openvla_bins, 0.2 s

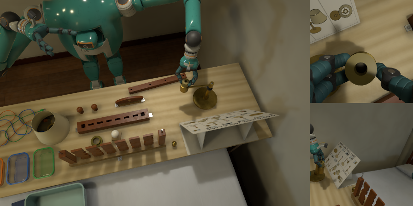R -362 -241 858, 92 38 -10, -34 66 -67, 126, tips 0 -75 146, 12 74 147, -12 74 147. L 160 -112 1144, -6 76 65, -97 -20 14, 26, tips 0 22 145, 12 -21 147, -12 -20 146. Base. Camera 1217, 0 -43 -90

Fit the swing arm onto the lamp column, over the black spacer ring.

128 128 128 128 128 128 255 128 128 128 128 128 128 128 128 128 128 129 131 128 128 128 23 128 128 128 128 128 128 128 128 128 128 128 128
